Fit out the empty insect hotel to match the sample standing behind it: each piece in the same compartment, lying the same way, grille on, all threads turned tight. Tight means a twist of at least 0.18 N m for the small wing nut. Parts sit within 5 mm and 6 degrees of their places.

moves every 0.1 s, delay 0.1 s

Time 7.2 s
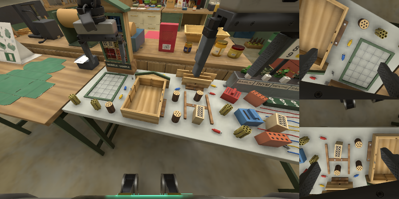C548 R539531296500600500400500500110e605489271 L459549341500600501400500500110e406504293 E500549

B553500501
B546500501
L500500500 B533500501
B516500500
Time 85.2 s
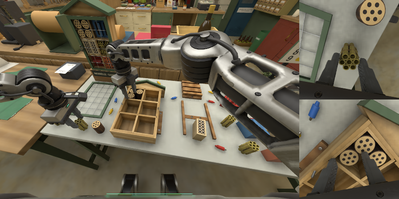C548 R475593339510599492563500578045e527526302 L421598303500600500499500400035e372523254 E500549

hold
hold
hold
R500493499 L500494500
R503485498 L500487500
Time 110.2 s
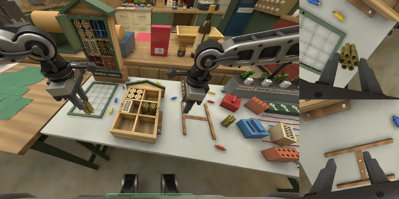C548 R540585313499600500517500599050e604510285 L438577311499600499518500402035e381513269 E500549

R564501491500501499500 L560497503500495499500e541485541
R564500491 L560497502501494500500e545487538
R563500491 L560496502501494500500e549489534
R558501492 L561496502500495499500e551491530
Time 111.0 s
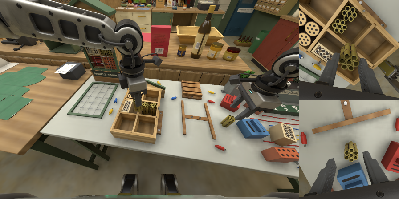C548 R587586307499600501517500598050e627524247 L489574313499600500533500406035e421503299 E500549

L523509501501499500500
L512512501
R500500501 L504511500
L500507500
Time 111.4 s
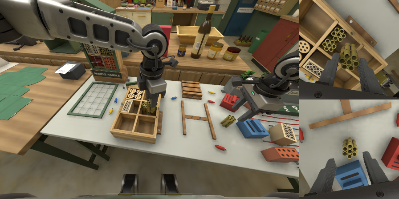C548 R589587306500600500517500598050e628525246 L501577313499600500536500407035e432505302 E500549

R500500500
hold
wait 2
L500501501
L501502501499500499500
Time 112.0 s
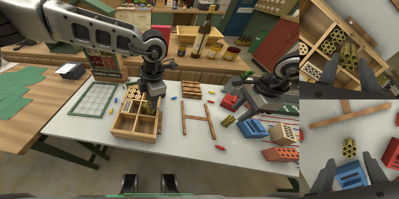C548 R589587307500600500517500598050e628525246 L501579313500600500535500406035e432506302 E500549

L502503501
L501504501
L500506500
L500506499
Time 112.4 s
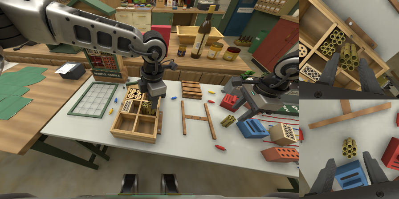C548 R589587307500600500517500598050e628525246 L501580314501600499535499407035e432507303 E500549

L500506500
L500505500
L500503500
hold
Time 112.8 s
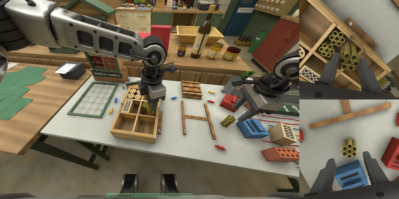C548 R589587307500600500517500598050e628525246 L501583314501600499535499406035e432508303 E500549

hold
R500505500 L500507500
R500512501 L501515500
R500519501 L501520500
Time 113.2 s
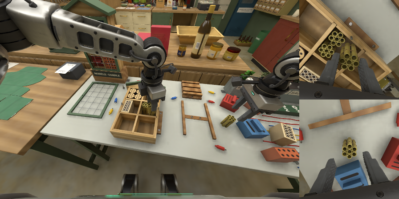C548 R589588307500600500517500598050e628525246 L501584314501600499535499406035e432509303 E500549

R500522500 L501520500
R500519500 L500516500
R500512500 L500511500
R500506500 L500505499
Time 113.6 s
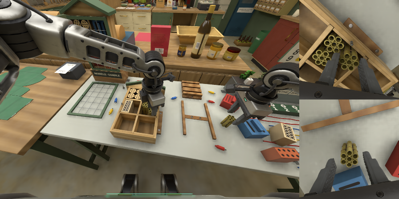C548 R589596307500600500518500598050e627526248 L501592314500600499536499407035e434513305 E500549

hold
L500500500
hold
R500500500500500500480 L500500500500500500510
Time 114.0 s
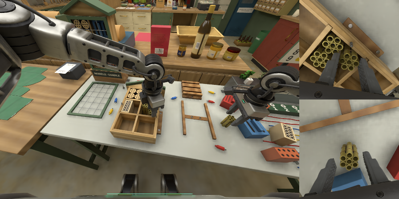C548 R589598307500600500517500598050e627526248 L501593313501600499535499407035e434514305 E500549

hold
L500500500
hold
hold
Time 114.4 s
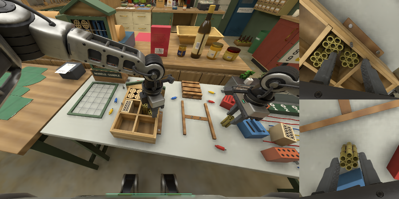C548 R589598307500600500518500598035e627526248 L501593313501600499535499406045e434514305 E500549

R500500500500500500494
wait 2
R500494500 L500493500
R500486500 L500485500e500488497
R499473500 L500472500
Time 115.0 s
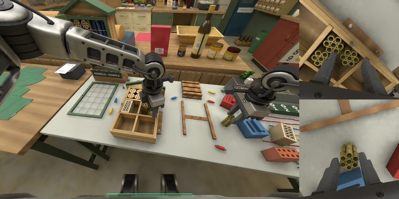C548 R589596307500600500517500598035e627526247 L501591314501600499536499407045e434513305 E500549

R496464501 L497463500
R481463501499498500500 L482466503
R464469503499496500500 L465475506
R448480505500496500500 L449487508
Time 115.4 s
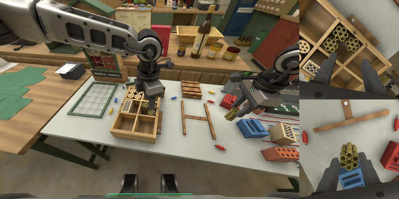C548 R584582307500600500516500599035e627524248 L496578314501600500535499406045e429505302 E500549

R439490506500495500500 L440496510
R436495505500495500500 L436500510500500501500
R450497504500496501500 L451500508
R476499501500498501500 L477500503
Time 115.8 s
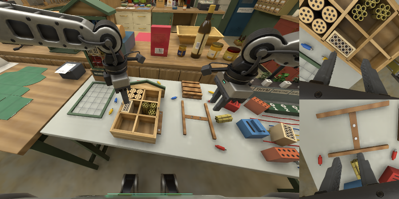C548 R559577309501600500508500600029e619514267 L471575318501600500536499407045e408506293 E500549

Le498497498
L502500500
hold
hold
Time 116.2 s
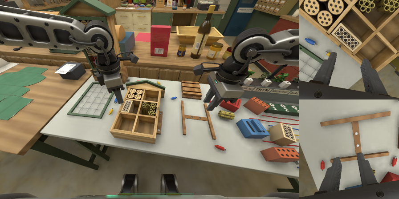C548 R555577310500600500508500600029e616513272 L468576319500600500535500406045e403506291 E500549

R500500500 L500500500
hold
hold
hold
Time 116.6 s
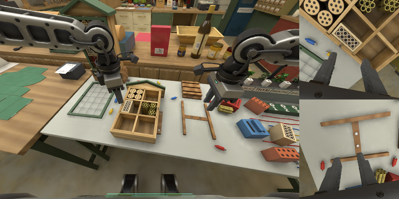C548 R556577310500600500508500600029e616513271 L468576319500600500535500407045e403506291 E500549

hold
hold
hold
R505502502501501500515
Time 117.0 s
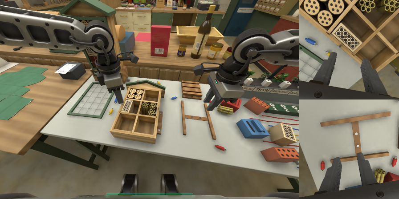C548 R556577310500600500508500600029e616513271 L468576319500600500535500407045e403506291 E500549

R511504504502502500500
R520508507503503500500
R528511510505505499500
R535513513507507499500
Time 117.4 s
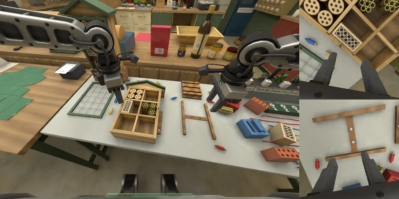C548 R562580312500600504511496599044e619515268 L468576319500600500536500407045e403506291 E500549

R538514515508509498500
R540515515508509498500
R540515514508509498500
R537514513507508498500
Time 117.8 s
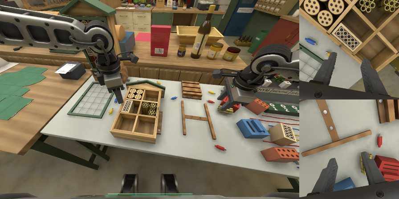C548 R578586318504599515524485596044e624521258 L468576319500600500536500407045e403506291 E500549

R532512512506506498500
R523509509504504498500
R515505505503503499500
R507502502
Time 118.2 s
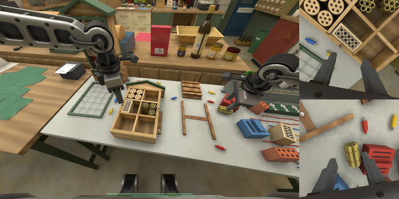C548 R591591323507597522531477592044e626525252 L468576319500600500536500407045e403506291 E500549

hold
hold
R500507502
R501515504
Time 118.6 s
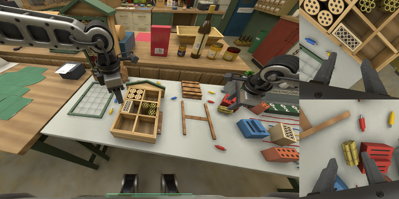C548 R592591323508597523532476592044e627525251 L468576319500600500536500407045e403506291 E500549

R501522506e497499510
R502526506e496498512
R502525506
R502522505
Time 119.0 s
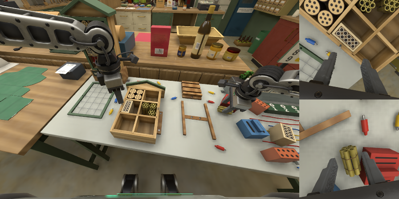C548 R592601325508597522532476592044e626525255 L468576319500600500536500407045e403506291 E500549

R501517504
R501512502
R500506501
hold
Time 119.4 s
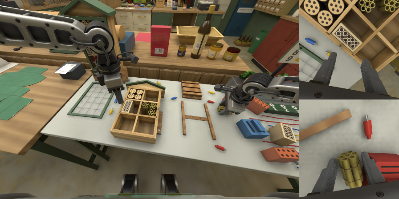C548 R593608327508597522532476592044e624526258 L468576319500600500535500407045e403506291 E500549

hold
R500500500500500500486
hold
hold
hold
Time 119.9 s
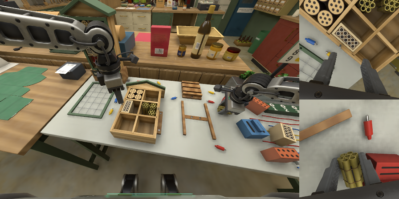C548 R593608327508597523532476592035e624526259 L468576319500600500536500407045e403506291 E500549

R500500500500500500494
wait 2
R500493500 L503498501500500500505
R500485500 L505496501
R500474500 L506495501499498499500
R500465500 L506496501497496499500
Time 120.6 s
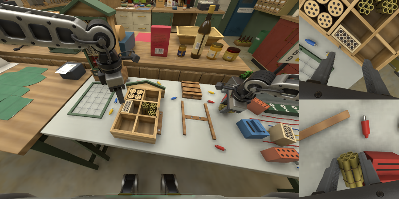C548 R593604327508597523532476592035e625526258 L470575319500600499536499407050e404506292 E500549

R497461500500500503500 L507496500494493498500
R491463500500499505500 L508496499492491496500
R478471499500499508500 L507496499491489495500
R464480498500499510500 L507497500491488495500
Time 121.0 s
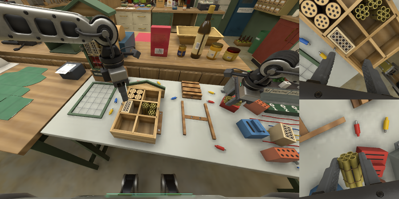C548 R590588327502597523532477592035e626524253 L473573319505599490546489412050e406506293 E500549

R456488497500498511500 L507497500491489495500
R453493496500498511500 L508496500492489494500
R452494496500499512500 L508495500492488494500
R452494496500499512500 L508495500492488493500
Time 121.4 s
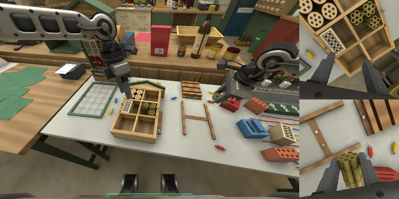C548 R571583325486596523533483593035e625523257 L476571319516597479559474423050e406509294 E500549

R453494497501498512500e493494515 L509495500493489493500
R453493497501498512500 L509495501493489493500
R453492496501499513500 L509495501493489493500
R453493496500499513500 L510495501493489492500
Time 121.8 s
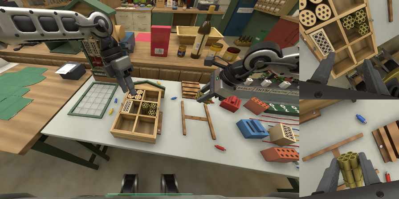C548 R550580324469592523534488593035e622521263 L480569319530591473567460438050e405511294 E500549

R452493496500498513500 L510494502494489492500
R452493496501498512500e489496519 L510494502494488492500
R453492496501499512500 L510494502495488491500
R454492496501499511500 L510494502495489491500
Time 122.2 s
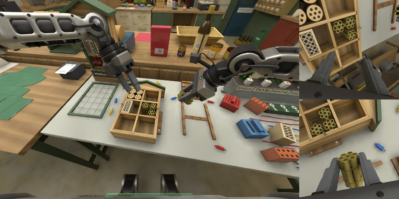C548 R530577322452585523534494594035e618520271 L484567320545584471571446455050e402514293 E500549

R454492496501499511500 L511493502495489491500
R454492497501499511500 L511493503496489491500
R455492497501499510500e479497523 L510494503497490492500
R459494496500499508500 L508495502497492493500
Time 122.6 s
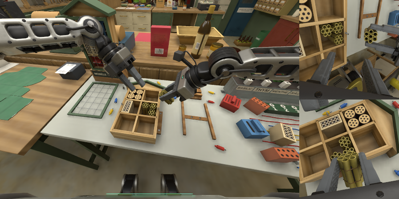C548 R509574320439576523533498594035e611520281 L489564321561575475569434470050e399517291 E500549

R470495497500499506500 L506496502498495495500
R481497498 L504497501499497497500
R492498500501500502500
hold
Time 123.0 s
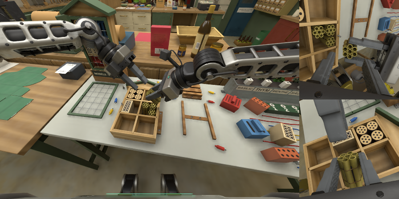C548 R498572319433571522532500595035e603519288 L491562322567571477567429477050e397519290 E500549

hold
hold
hold
L504504499e502497501
L508509497
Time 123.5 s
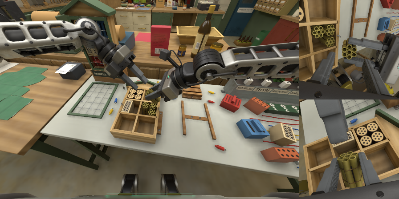C548 R498571319433571523532500595035e603519288 L491562322567571477567429477050e397519290 E500549

R500500500 L513513496
L514515495
L512513496
L508509497
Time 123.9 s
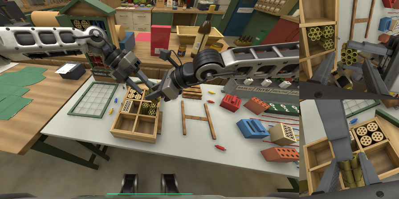C548 R498571319433571523532500595035e603519288 L496567320567571477567429477050e400519292 E500549

L504505499
hold
hold
L500499500500499500480
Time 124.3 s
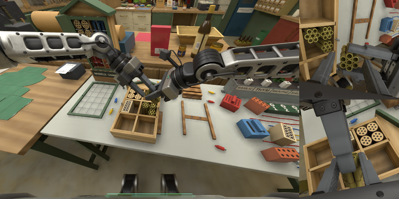C548 R498571319433571523532500595035e603519288 L498569319567571477567429477050e401520293 E500549

hold
L500500500500500500500
R500500500
hold
L500500499500500500494
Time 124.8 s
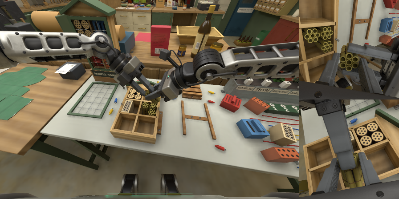C548 R498571319433571523532500595035e603519288 L498569319567571477567429477035e401520293 E500549

hold
L500500500
hold
R500500500500500500517
hold
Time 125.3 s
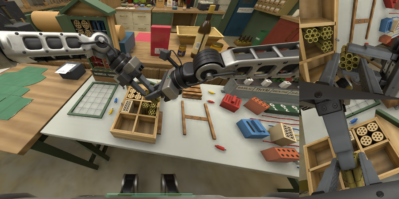C548 R498571319433571523532500595035e603519288 L498569319567571477567429477035e401520293 E500549

hold
hold
R501499500
R504495499
R509490497
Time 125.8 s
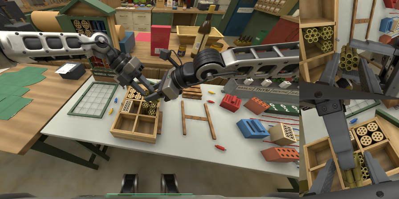C548 R498571319433571523532500595052e603519288 L498569319567571477567429477035e401520293 E500549

R515484495
R519481494
R517483494
R512487496
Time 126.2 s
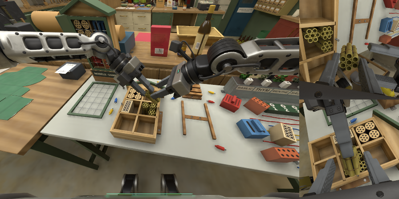C548 R505564317433571523533500595052e609518283 L498569319567571477567429477035e401520293 E500549

R505494498
R501498499
R500500500
hold
R501500500
R506501498 L499501498501498503500
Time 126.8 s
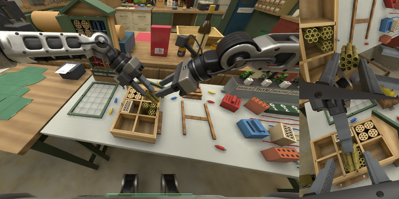C548 R507562316433571523532500595052e611517279 L498569319567571477567429477035e401520293 E500549

R513503495499499499497 L498503497502496507500
R525505489498498496500 L497504497503492512500
R536508485498498493500e519503472 L497504498504489517500
R548510481498497491500e522505462 L496504497504488520500
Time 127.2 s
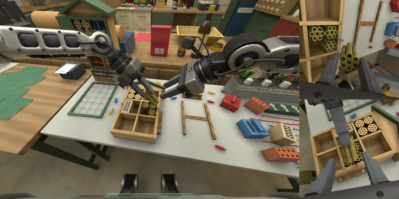C548 R513563314435573521531501595049e615519274 L498571318561578483575437480035e402515293 E500549

R555512477497496490500 L495504497504488521500
R558513476496496489500 L494504497503487521500
R559514476496496488500 L494504497501487521500
R560514476496496487500 L494505497500487520500
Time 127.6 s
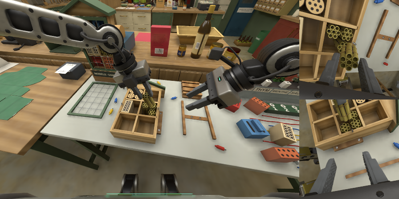C548 R535568305445582515527500596049e625523255 L495572317536593497593463493035e411499293 E500549

R560513476497495486500 L494505497500488520500
R560513476497495486500 L494507496499489518500
R560513477497495486500 L495509496498490515500
R561513477497496486500e498515461 L497511498499494509500e521495502
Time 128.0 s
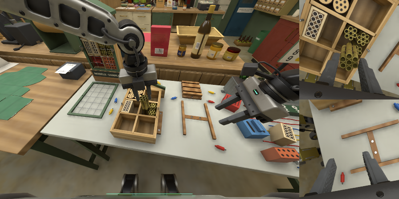C548 R561573294460591509520499598049e629530235 L493575316508600501599492511035e426490294 E500549

R561513477497496486500e495515462 L500511499
R561512477497496486500e493514465 L500507499
R561512477498496486500
R561512477498496487500 L500501500
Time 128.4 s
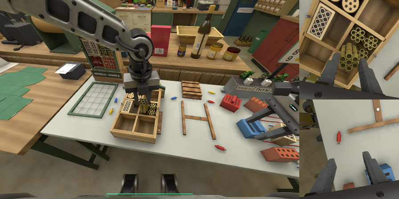C548 R587579284478598503514500599049e627536217 L492579315500600500599500516035e432490295 E500549

R560512477498496487500
R554511480499496489500e490503474
R544510484499497491500e492503481
R530510490499499494500e495502489
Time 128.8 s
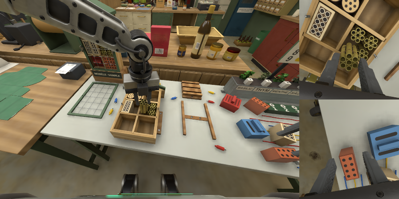C548 R611583275494600501507500600049e622538203 L492579315500600500599500516035e432490295 E500549

R516510495e497500495
R506507498e498502496
R502502500500500499500e500501500
R501500500
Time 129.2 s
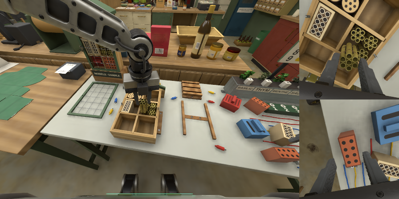C548 R620588272499600500506500600049e621539200 L492579315500600500599500516035e432490295 E500549

hold
hold
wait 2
L500501500
L500503501
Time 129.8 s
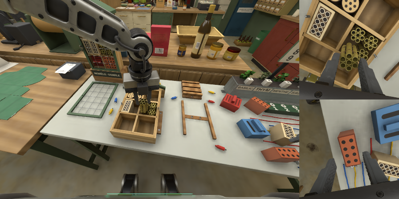C548 R620587272500600500506500600049e621539200 L492579315500600500599500516035e432489295 E500549

L500504501
L500505500
L500506500
L500506500
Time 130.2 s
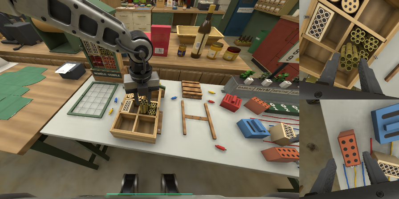C548 R620587272500600500506500600049e621539200 L492580315500600500599500516035e432490295 E500549

L500505500
L500503500
hold
hold
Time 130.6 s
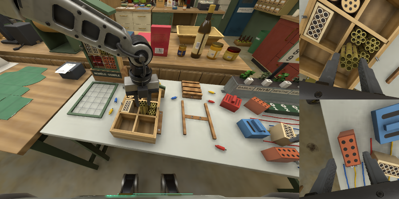C548 R620587272500600500506500600049e621539200 L492582315500600500599500516035e433491296 E500549

R500505501 L501508500
R500512501 L501516500
R500519501 L500520500
R500522501 L500519500
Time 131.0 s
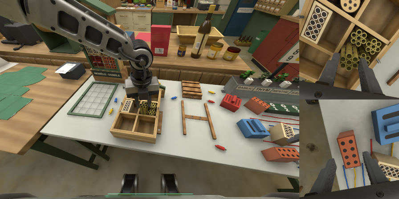C548 R620589272500600500506500600049e621539200 L492586315500600500599500516035e434493297 E500549

R500519500 L500516500
R500513500 L500511500
R500506500
L500501500
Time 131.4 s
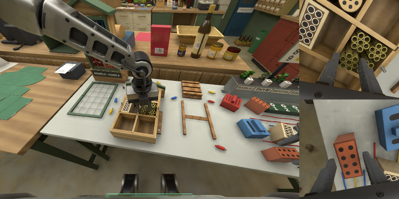C548 R620597272500600500506500600049e621538200 L492593315500600500599500516035e435496299 E500549

L500500500
R500500500500500500477 L500500500500500500510
hold
hold
